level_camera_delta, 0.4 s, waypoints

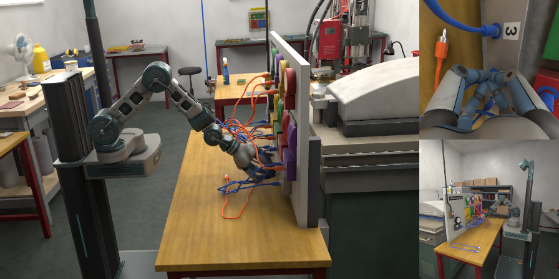R 183 651 1308, 79 61 -5, 39 -56 -73, 4, tips 0 -17 154, 9 0 157, 0 6 157, -16 0 154. Base. Camera 1522, -3 36 93, 100 7 0

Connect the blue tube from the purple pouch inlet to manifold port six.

R508490501501499499496t500530479i453500452m500454452r542500462 B500500500
